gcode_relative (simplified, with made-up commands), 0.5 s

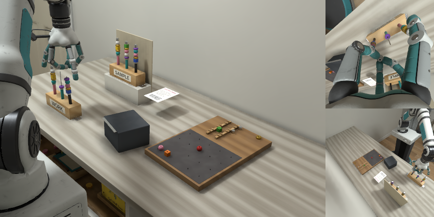R 473 486 176, 0 -1 -100, 99 10 0, 11, tips 0 -13 132, 89 -29 145, 8 11 132, -8 11 132, -89 -29 145. Base. Camera -110 -565 622, 64 62 -46, 71 -70 3

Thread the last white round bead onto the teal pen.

G91 G1 X-9.6 Y20.4 Z-6.6 A0.0 B0.0 C0.0 S0.0
